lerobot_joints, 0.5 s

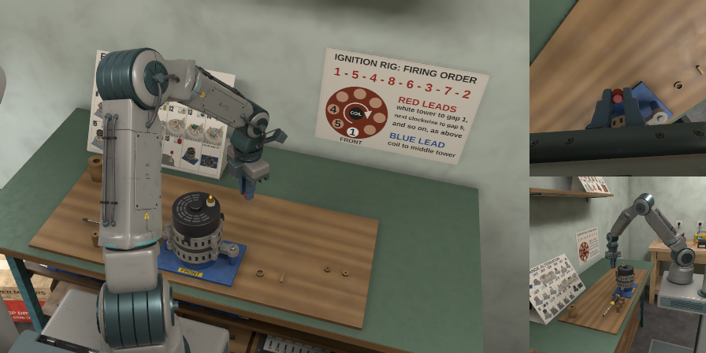R joints -24 35 -40 109 30 46 7, 536 -55 149, 1 0 -100, -63 -78 0, 14. Torso joints 592. Base. Camera -416 -314 1087, 73 17 -67, 26 -96 4
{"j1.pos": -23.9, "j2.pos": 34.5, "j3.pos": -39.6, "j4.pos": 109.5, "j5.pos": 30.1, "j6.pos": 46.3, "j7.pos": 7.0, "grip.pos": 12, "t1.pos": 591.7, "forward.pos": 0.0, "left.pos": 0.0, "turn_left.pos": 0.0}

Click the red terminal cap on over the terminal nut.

{"j1.pos": -36.3, "j2.pos": 16.6, "j3.pos": -44.4, "j4.pos": 118.5, "j5.pos": 15.1, "j6.pos": 50.6, "j7.pos": 9.1, "grip.pos": 0, "t1.pos": 591.7, "forward.pos": 0.0, "left.pos": 0.0, "turn_left.pos": 0.0}
